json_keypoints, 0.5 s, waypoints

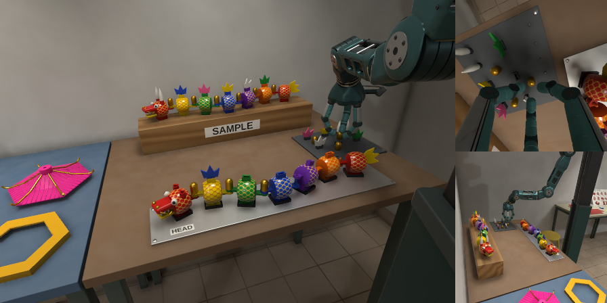R 511 46 848, 0 0 -100, -92 39 0, 25, tips 0 -21 153, 18 10 152, -18 10 152. Base. Camera -263 226 1187, 86 19 -47, 19 -98 -5
{"arm": {"points": [511.3, 46.1, 968.2, 532.1, 37.4, 848.2, 490.8, 54.9, 848.2], "thumb": [0.0, -21.0, 152.6], "index": [17.8, 10.3, 152.4], "middle": [-17.9, 10.3, 152.4]}, "base": [0.0, 0.0, 0.000]}

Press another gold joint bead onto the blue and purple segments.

{"arm": {"points": [510.8, 47.8, 931.9, 531.6, 39.0, 811.9, 490.3, 56.6, 811.9], "thumb": [0.0, -21.2, 152.6], "index": [18.1, 10.7, 152.7], "middle": [-17.4, 10.2, 152.5]}}
